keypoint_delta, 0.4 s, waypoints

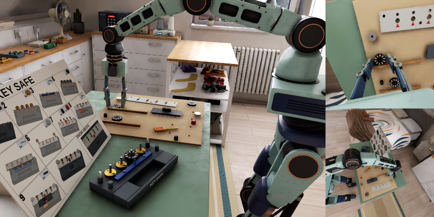R -181 442 1070, 0 100 1, 100 0 -7, 51. Base. Camera 476, 2 40 92, 100 -5 0

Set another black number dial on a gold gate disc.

R500503500500500500500500500
